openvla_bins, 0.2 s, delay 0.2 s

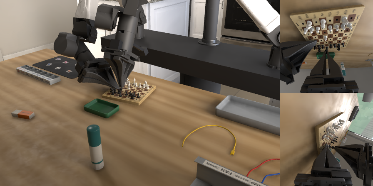R -76 -22 864, 56 74 -37, 46 -65 -60, 0. L -55 -29 818, -21 98 -3, 89 18 -41, 4. Camera 1159, -3 -90 -44

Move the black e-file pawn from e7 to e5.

128 128 128 128 128 128 0 128 127 130 128 127 129 0
